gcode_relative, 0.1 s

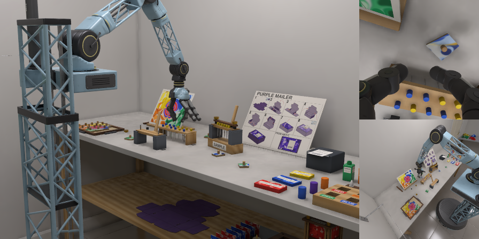R 724 159 104, 0 1 -100, 29 -96 -1, 32, tips 0 -29 176, 30 116 165, 0 26 178, -30 125 157. Camera -823 -1824 583, 61 77 -19, 79 -62 0

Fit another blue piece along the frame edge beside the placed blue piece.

G91 G1 X6.0 Y-10.7 Z-12.3 A0.1 B0.1 C-2.9 S31.8
